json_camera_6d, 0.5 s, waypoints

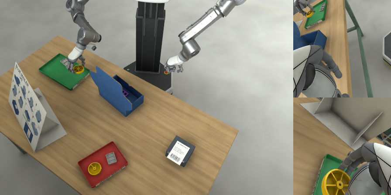R -446 -190 1551, -4 60 80, -73 53 -43, 60, tips 12 10 134, 26 86 135, 7 86 135, -11 46 60. L 173 -162 1494, 14 61 78, 98 5 -21, 21, tips 15 -25 122, 17 -77 123, 7 -47 80, -11 -44 71. Base. Camera 2052, 4 -59 -81
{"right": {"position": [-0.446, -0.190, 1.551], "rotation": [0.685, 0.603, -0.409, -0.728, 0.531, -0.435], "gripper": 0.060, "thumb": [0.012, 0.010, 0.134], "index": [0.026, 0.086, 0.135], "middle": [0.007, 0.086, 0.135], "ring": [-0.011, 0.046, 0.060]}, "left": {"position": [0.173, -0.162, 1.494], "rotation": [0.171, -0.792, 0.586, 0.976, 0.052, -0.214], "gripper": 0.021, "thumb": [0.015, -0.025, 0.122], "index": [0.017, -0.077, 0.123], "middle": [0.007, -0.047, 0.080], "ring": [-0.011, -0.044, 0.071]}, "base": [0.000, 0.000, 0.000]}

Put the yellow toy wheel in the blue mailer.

{"right": {"position": [-0.281, -0.174, 1.509], "rotation": [0.706, 0.588, -0.396, -0.707, 0.552, -0.441], "gripper": 0.045, "thumb": [0.013, 0.026, 0.133], "index": [0.025, 0.079, 0.135], "middle": [0.007, 0.079, 0.134], "ring": [-0.011, 0.046, 0.061]}, "left": {"position": [0.173, -0.162, 1.493], "rotation": [0.171, -0.792, 0.587, 0.976, 0.053, -0.213], "gripper": 0.021, "thumb": [0.016, -0.024, 0.122], "index": [0.017, -0.077, 0.123], "middle": [0.007, -0.047, 0.079], "ring": [-0.011, -0.044, 0.071]}, "base": [0.000, 0.000, 0.000]}
